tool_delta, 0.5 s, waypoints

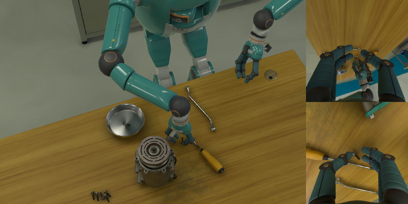R 29 1699 951, 0 100 0, -86 0 52, 22, tips 0 -20 146, 12 19 147, -12 19 146. L 279 1569 1147, -23 88 -42, 46 -28 -84, 18, tips 0 18 145, 12 -17 147, -12 -17 147. Camera 1729, -4 83 55, 100 4 0

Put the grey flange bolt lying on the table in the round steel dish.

R485494480500500435501t500499500i500500500m500500500 L500500500500500500501t500500500i500500500m500500500
